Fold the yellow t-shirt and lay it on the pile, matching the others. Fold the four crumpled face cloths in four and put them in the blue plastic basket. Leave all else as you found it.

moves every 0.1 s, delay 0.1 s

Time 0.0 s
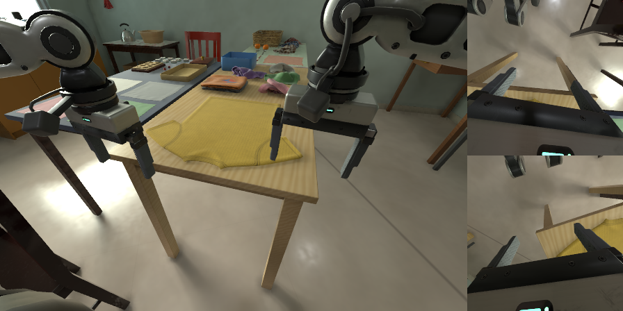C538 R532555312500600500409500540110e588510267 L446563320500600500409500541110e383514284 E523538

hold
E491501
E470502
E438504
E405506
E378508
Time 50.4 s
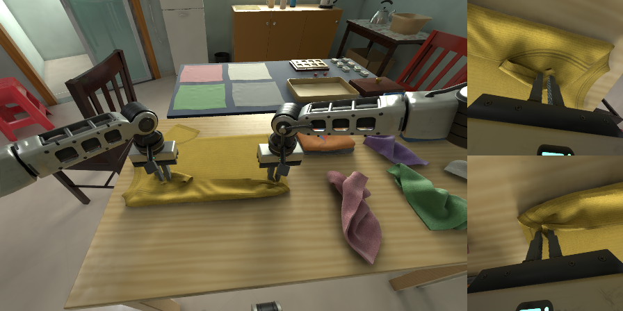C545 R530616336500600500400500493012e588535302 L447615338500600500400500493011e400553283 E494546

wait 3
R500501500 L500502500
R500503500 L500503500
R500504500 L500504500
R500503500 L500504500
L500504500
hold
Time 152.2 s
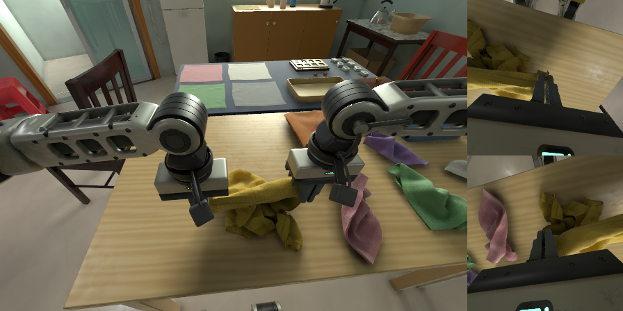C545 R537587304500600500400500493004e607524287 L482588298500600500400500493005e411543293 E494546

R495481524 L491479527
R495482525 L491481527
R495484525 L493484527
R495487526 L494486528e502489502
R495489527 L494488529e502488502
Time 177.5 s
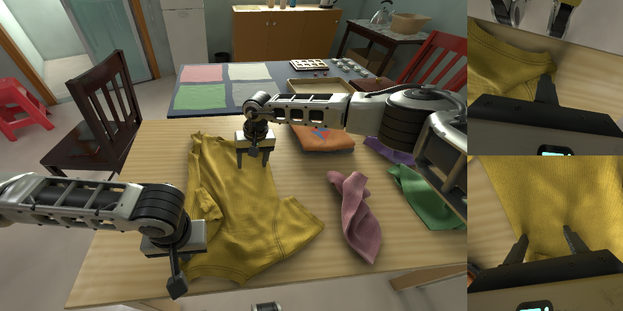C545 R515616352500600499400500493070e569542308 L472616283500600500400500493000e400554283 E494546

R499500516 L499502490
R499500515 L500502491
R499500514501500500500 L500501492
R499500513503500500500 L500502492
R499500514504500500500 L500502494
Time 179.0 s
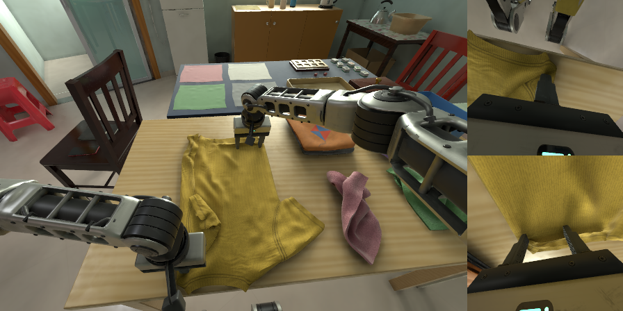C545 R514616375499598522400500493070e559543309 L472616277500600500400500493000e400556283 E494546

R499500516507500501500
R499500517507500500500
R498500516507500500500
R499500515507500501500
R499500514506500501500
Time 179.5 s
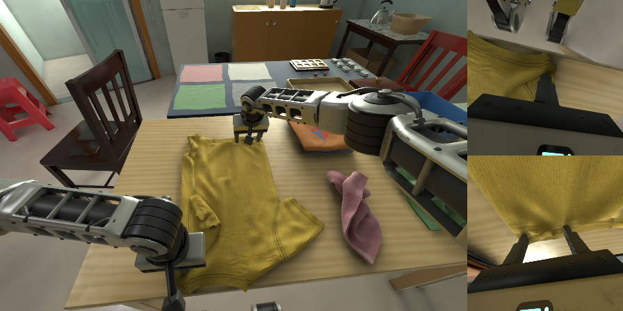C545 R513616384498594534400501493070e556544309 L472616277500600500400500493000e400556283 E494546

R500500512506500500500
R499500510505500500500
R500500507503500501500
R501498504502500500496
R503494501
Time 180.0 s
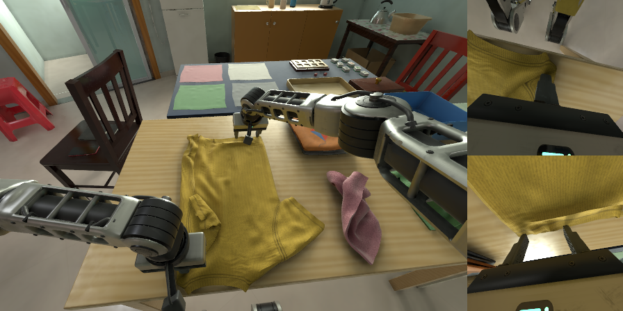C545 R513616389497590543400500493070e554545309 L472616277500600500400500493000e400556283 E494546

R505489498499500500492
R508483495498500500495
R510477493497500500496
R512473492497500500500
R512473492497500500495
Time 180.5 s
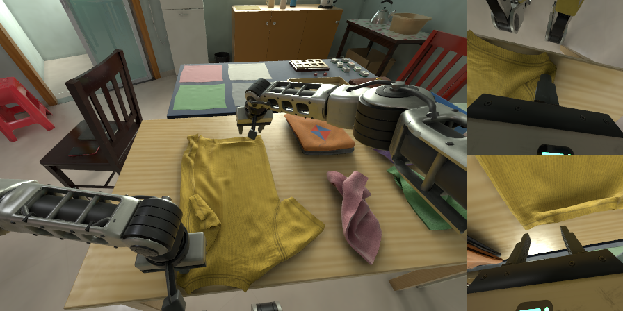C545 R516608388497591541400500493055e560540310 L472616277500600500400500493000e400556283 E494546

R510478493497500500500
R507484494
R504491497498500500500
hold
R500500500
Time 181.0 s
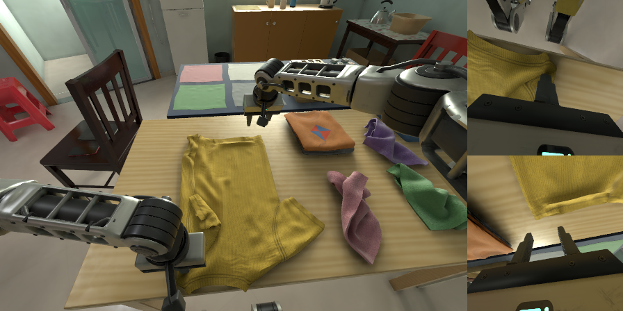C545 R521598384497593537400500493050e568534309 L472616277500600500400500493000e400556283 E494546

hold
L500500499
R500501500501500500500 L501489500
R500502500501500500497 L502478501
R500502500501500500500 L504473503e503485509
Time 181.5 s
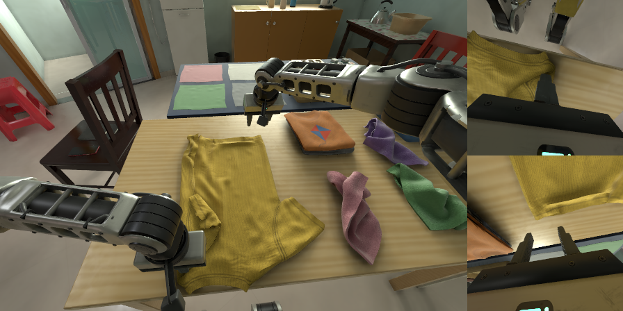C545 R521598384497593538400500493050e568534309 L472613277500600500400500493000e400555283 E494546

R500503500502500500500 L506476504500500500514e506485510
R500504500 L509485506
R500504500502500500496 L513494507
R500504500502500500500 L518499508
R500505500502500500497 L524499510
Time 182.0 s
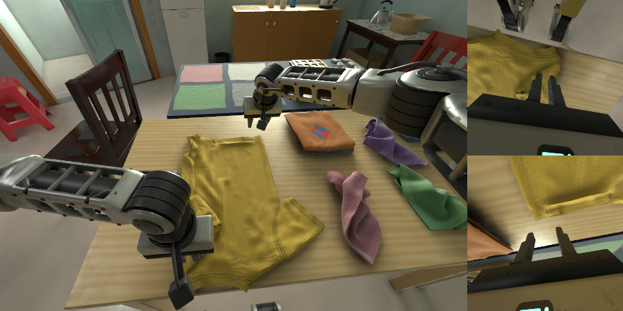C545 R521600384497591541400500493043e569534309 L477605280500600500400500493014e405550288 E494546

R500505500502500500500 L529499511
R500505500502500500500 L533499513500500500504
R500505500502500500500 L537499514
R500506500502500501497 L539499514500500500510
R500506500502500501500 L540499515
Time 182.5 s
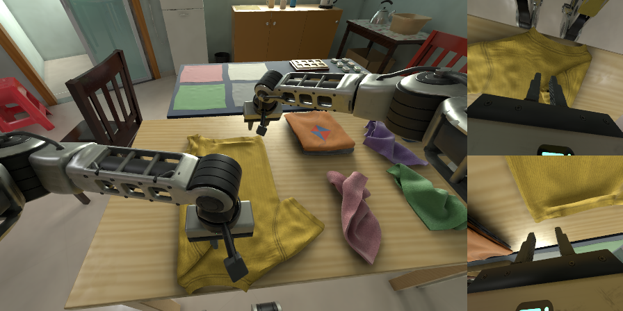C545 R521602384497590544400500493037e570536309 L495604286500600500400499493025e421551295 E494546

R500505500502500500500 L541500515501500499507
R500505500 L541500515e539496506
R500506500501500500500 L540500514500500499506
R500507500501500500500 L538499514500500500500
R500507500501500500500 L537499513500500500504
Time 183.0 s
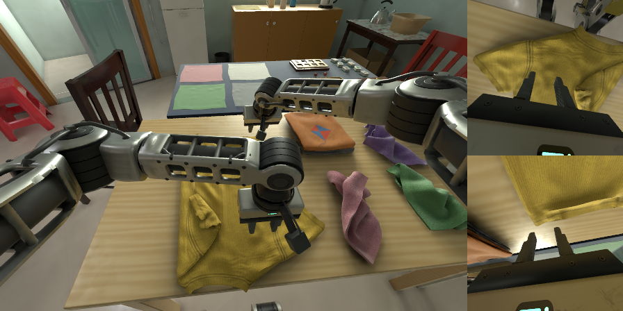C545 R521605384497588547400500493037e570537308 L517604294500600500400500493038e443550298 E494546

R500507501501500500500 L533500512
R500508501501500500500 L529500510
R499508501501500500500 L524500508
R500509501501500500500 L520500506
R500509502 L515504505
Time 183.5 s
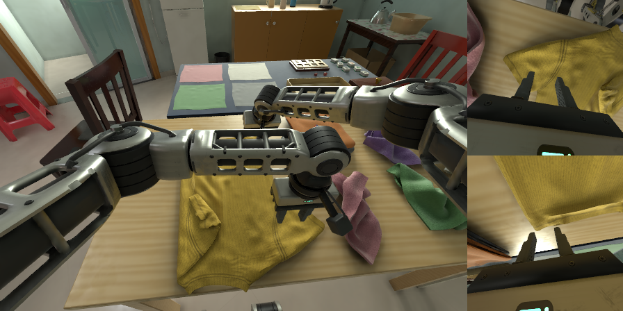C545 R521609385497588548400500493037e570539308 L533604299499600499400499493042e460549296 E494546

R499509502501500501500 L512508504
R499508502 L510514504
R500508501501500500500 L509518503
R500508501 L508521502
R500507501 L507521502
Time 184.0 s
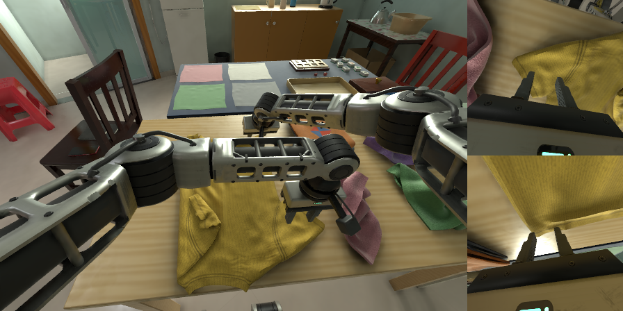C545 R521614386496587550400500493037e569542308 L539611301500600500400500493042e467551293 E494546

R500505501 L505517502
R500503501500500500497 L503513502
R500503500
L501503500
L500503500
hold
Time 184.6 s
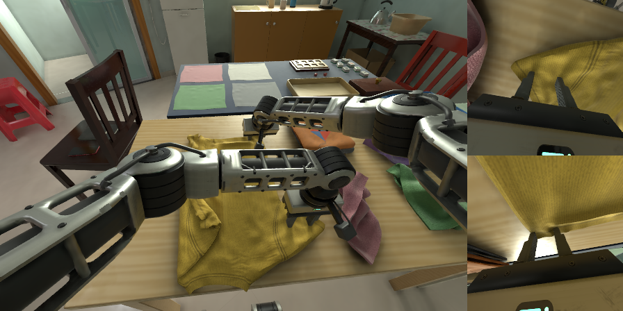C545 R521616386496587550400500493034e568543308 L542617302500600500400500493042e471555291 E494546

hold
R500503500500500500503
hold
hold
R499502500499500500490 L498502500500500500493
R497502499499500500490 L497502499500500500490e496498502
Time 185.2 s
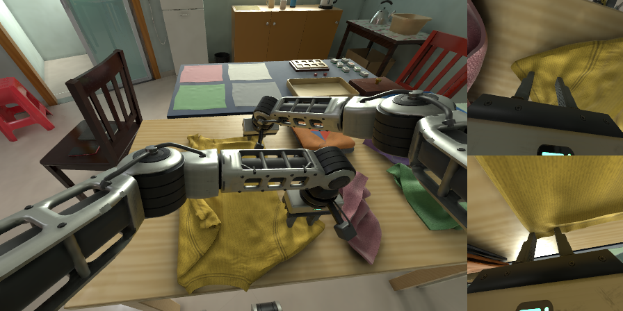C545 R521616386496586550400500493037e568543308 L542617302500600500400500493042e471555291 E494546

R496502499500500500494 L496502500500500500493
R496502499500500500490 L495502500500500500490
R497502500 L495502500
R497502500499500500493 L495502500500499500494
R496502499 L495502500
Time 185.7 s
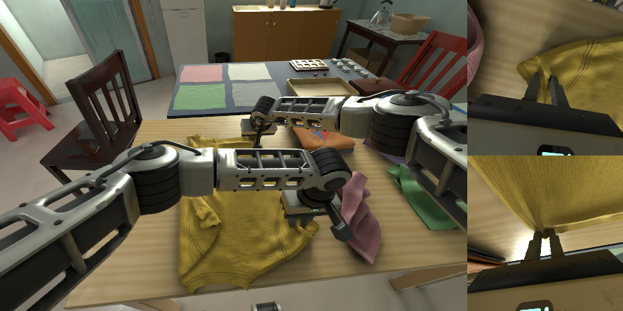C545 R519616386496586550400500493017e566544308 L540617302501600500400501493022e468554292 E494546

R496503499500500500495 L495502500499500501493
R495502499500500500495 L495502500
R494502499 L495502500500500500495
L493502500500500500495
L492502500
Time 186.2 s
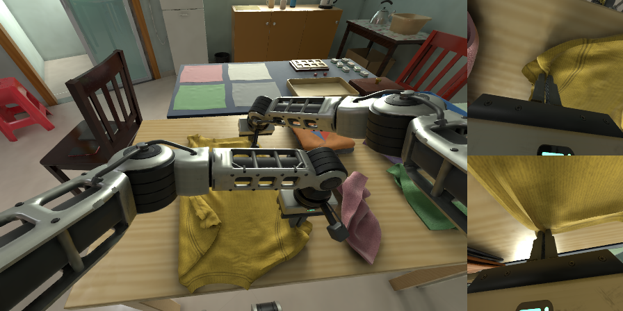C545 R517616386497586550400500493003e565544309 L538617301501600500400501493004e466554293 E494546

hold
L497502500
L498502500500500501490
hold
hold
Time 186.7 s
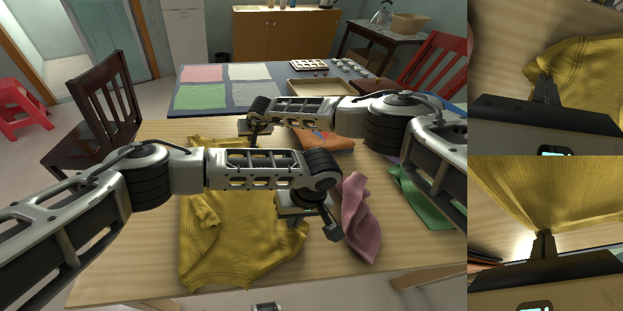C545 R517616386497586550400500493003e564544309 L536617301500600500400500493004e465555293 E494546

R499499499500500499500 L497495500500500498500
R499495499500500497500 L496488500500500496500
R498493500500500497500 L496484500500500496500
R497492501500500497500 L495485500500500496500
R497493500500500497500 L492486499501500495500
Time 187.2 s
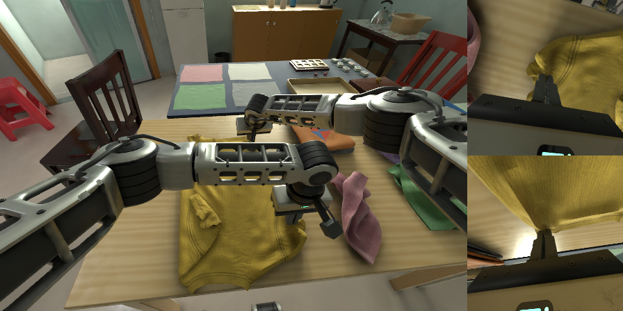C545 R516614386500587550400504493003e564542309 L535612301505600500400505493004e461554295 E494546

R495494500500500497500 L490487499501500495500
R495495499500500497500 L489488499500500496500
R494495500501500497500 L488489499500500496500
R493495500501500497500 L485489499500500495500e476495504
R492495499500500497500 L483490499500500495500
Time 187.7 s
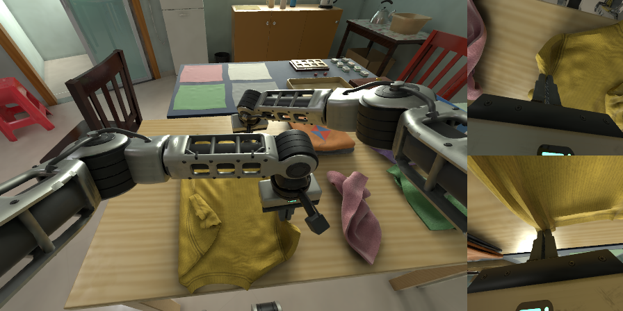C545 R513611386505586551401509493003e560541310 L529605301514599501401514493004e450553297 E494546

R493496499500500498500 L483492499500500496500
R492497499500500498500 L483493498500500496500
R492498500500500497500 L481494498500500495500
R490498499500500497500 L480495498500500495500
R490498499501500497500 L479497499500500496500
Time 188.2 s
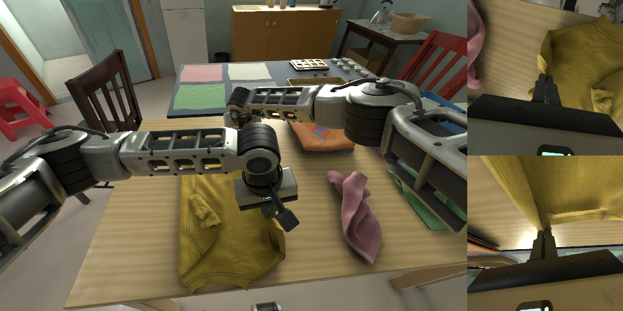C545 R509609385509586550401514493003e554540310 L519601300523597502403523493003e436552298 E494546

R491499499501500497500 L480498499501501496500
R491500499500500497500 L479499498501501495500
R490500499500500497500 L479500498500500495500
R490500499500500497500 L480502499500500495500
R491501499500500497500 L480503499500500496500
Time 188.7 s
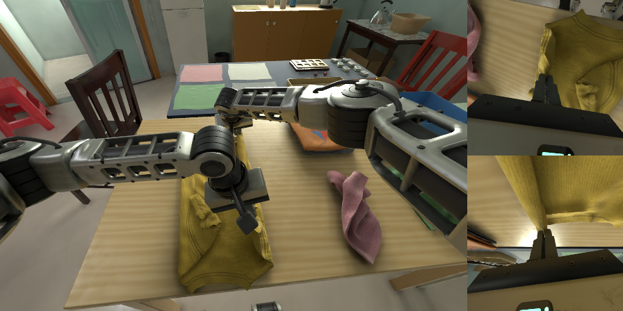C545 R504608385514585551402520493003e547540310 L507600299531595502405531493003e420554294 E494546

R492502499500500497500 L481504498500500496500
R492502499501500497500 L482505498500500495500
R492503499501500497500 L483507499501500495500
R492503499500500497500 L483508499501500495500
R493503500500500497500 L485509498500500495500
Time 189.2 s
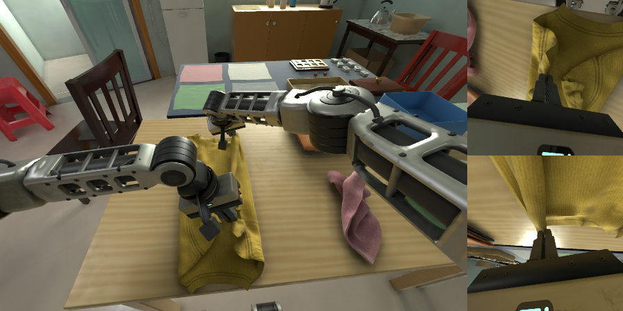C545 R499609384519584551404525493003e539541309 L497603299539592503408540493003e406556286 E494546

R494504500500500497500 L487509499500500496500
R495505499500500497500 L489510499500500496500
R496504499501500498500 L490510499500500496500e486501487
R498502500 L494506500501500497500
R500501500500500499500
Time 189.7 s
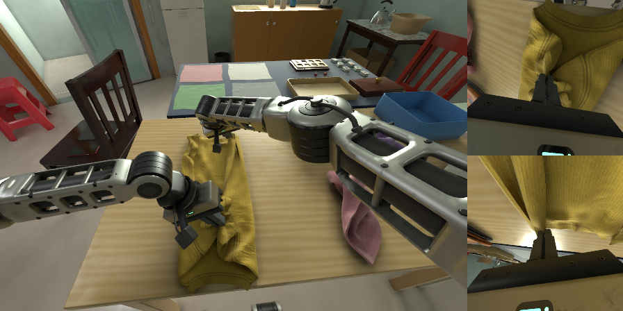C545 R496611384522583552405530493003e532544306 L491608298546588503412547493003e396558278 E494546

hold
R499500500 L500500500
hold
hold
hold
R499501500 L499503500500500499500
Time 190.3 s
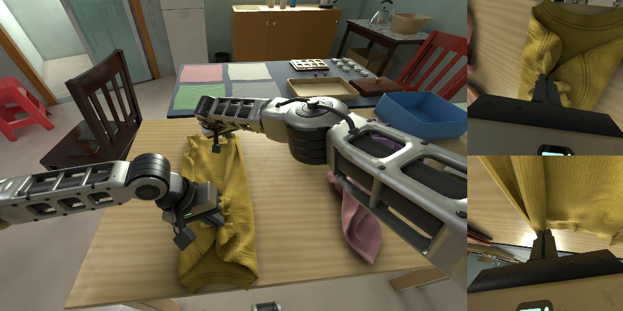C545 R496611384523583552405531493003e531544306 L491608299547588504412547494003e395558277 E494546

R499503500500500499500 L497506500500500497500
R498504500500500498500 L496509499500500496500
R497504500500500497500 L495509500500500496500
R497503500 L496508500500500497500
R498503500501500498500 L497506500500500498500
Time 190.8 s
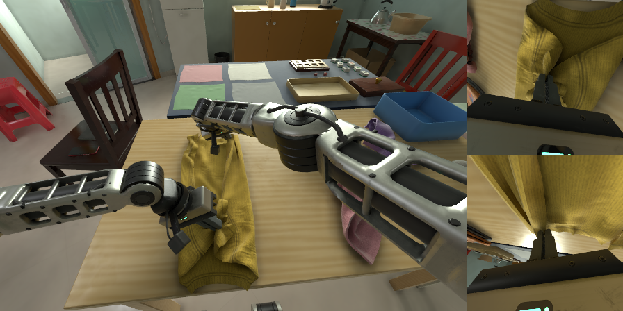C545 R495613384525582551406533493003e526546304 L489612298551586504415552494003e393560274 E494546

L499504499
hold
L500500500
hold
R500500500500500500515 L500500500500500499514
R499499500 L500499500
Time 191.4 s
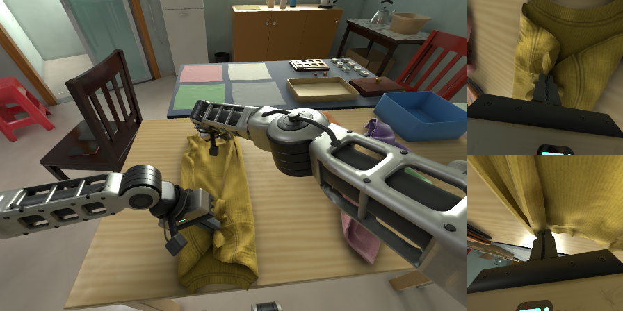C545 R495614384527581552406535494003e524547303 L488613298552585504415553494003e392560272 E494546

R499498500 L499497500500500500500
hold
R500499500500500501500 L499498500
R499496500499500503500 L498495500500500503500
R498491499498500505505 L496490500500500506504
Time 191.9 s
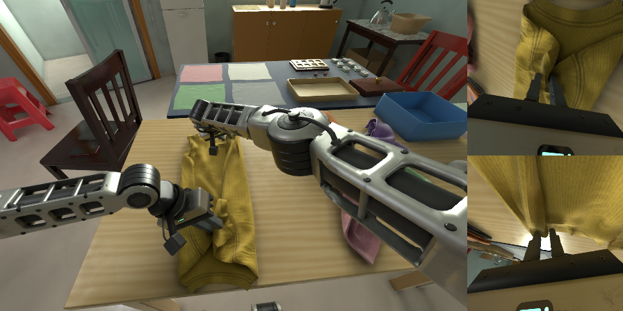C545 R494613384526581552406534494018e524547303 L488612298553585504415553494017e391560272 E494546

R498486498498500507500 L494485500499500509500
R498483498497500508507 L493484499499500511504
R499484498496501508500 L495486499499500513500
R499486497496501508500 L496491500499500514505
R501489496495502507500 L499495501499500514500
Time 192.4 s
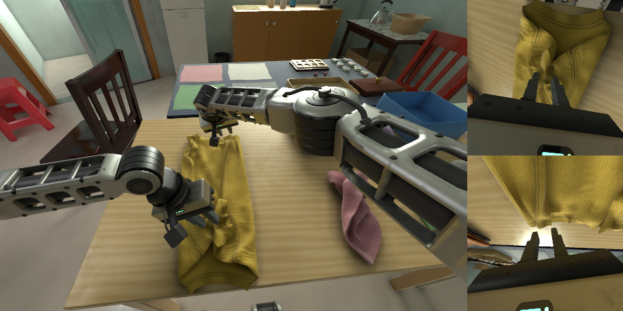C545 R493606383516586548403522493025e534540308 L485605298537593503407537493025e395555279 E494546

R504491495494504506500 L501499501498500515507
R506492494493506507500 L503502502498500517500
R508492493493508507503 L504503502498500517503e532491523
R510493491493509507500 L504502502499500513500e526492517
R511493490493510507504 L503502502500500509500e519495511
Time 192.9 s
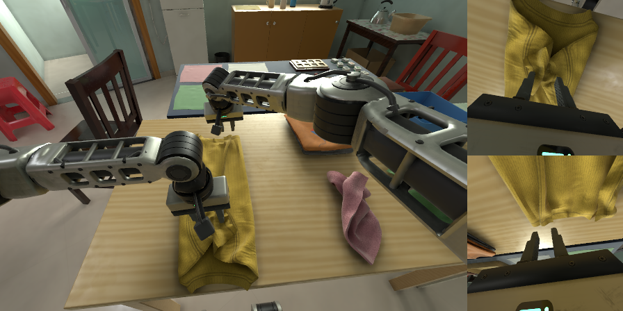C545 R496601380508592537400508500025e542537310 L486605299509600500401509493040e409551290 E494546

R512494491493511507500 L502506501500500505500
R512494491493510507505 L501511501
R511495492494509506500 L501516501
R510496493495508505500 L501518501
R508498493496507504500 L501517501
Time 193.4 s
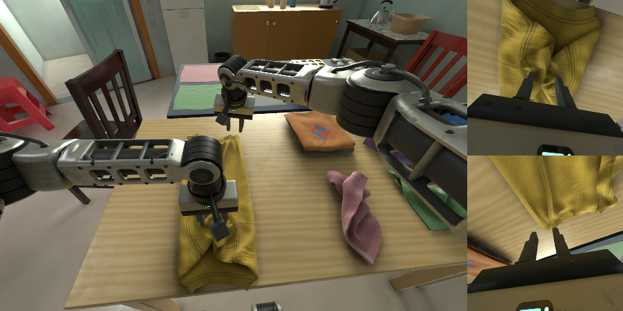C545 R502597375501597525402496519030e552535311 L487609300500600500400500493040e415551293 E494546

R506499495497505503500 L501513500
R503499497498503501500 L500507500
R501500499
hold
hold
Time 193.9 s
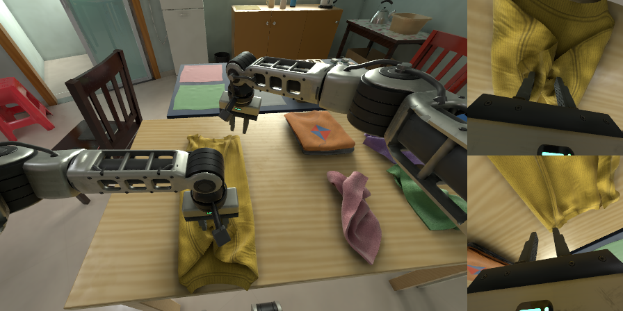C545 R504596373499598521404493527030e555535311 L487615300500600500400500493040e416554292 E494546

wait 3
L500502500
L500503499
L500503497
L501501495
L501500491
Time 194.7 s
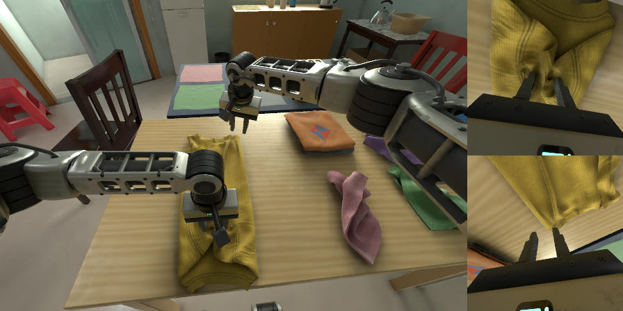C545 R504596373499598521404493527030e555535311 L487615299500600500400500493040e416555292 E494546

L501500487
L501501484
L501501482
L502500480
L502500480
